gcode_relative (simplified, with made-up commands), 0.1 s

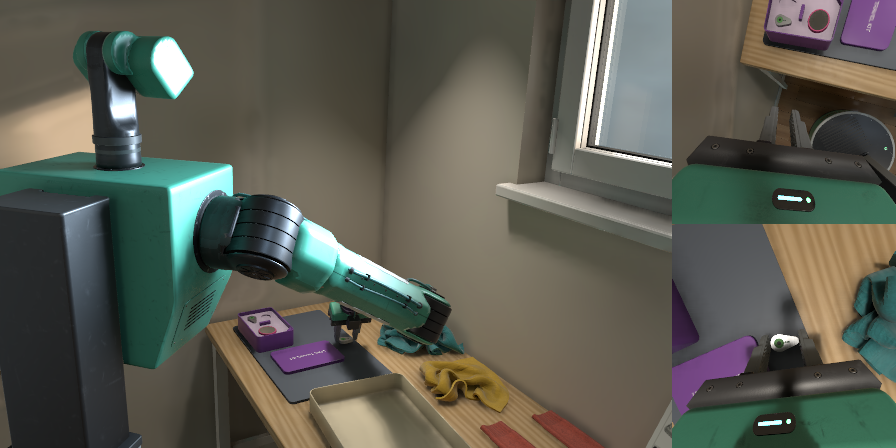R 698 -210 35, 35 21 -91, 52 -85 0, 41. L 476 158 187, 41 -8 -91, -63 -74 -22, 18. Base. Camera -774 -633 812, 92 28 -28, 30 -95 2

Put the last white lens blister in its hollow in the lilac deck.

T1 G91 G1 X0.0 Y2.7 Z16.5 A0.0 B0.3 C-0.5 S39.2
